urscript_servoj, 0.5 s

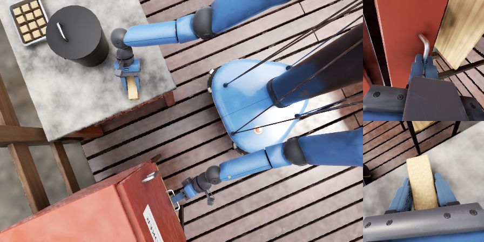R joints 22 30 49 41 -83 82, 611 -272 31, 22 61 -76, 94 -34 0, 44. L joints -2 6 64 -61 -16 -28, 630 249 -13, 86 21 -46, -47 0 -88, 8. Torso joints 489. Camera 500 16 1030, -3 -7 -100, -92 40 0
servoj([0.3787, 0.5228, 0.8597, 0.7070, -1.4460, 1.4252]) # right
rq_move(137) # right
servoj([-0.0357, 0.1015, 1.1102, -1.0727, -0.2723, -0.4966]) # left
rq_move(234) # left
set_torso([0.489])

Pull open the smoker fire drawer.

servoj([0.3457, 0.4170, 1.1351, 0.7011, -1.5532, 1.5590]) # right
rq_move(163) # right
servoj([-0.0383, 0.0041, 1.2285, -1.0139, -0.2853, -0.5573]) # left
rq_move(254) # left
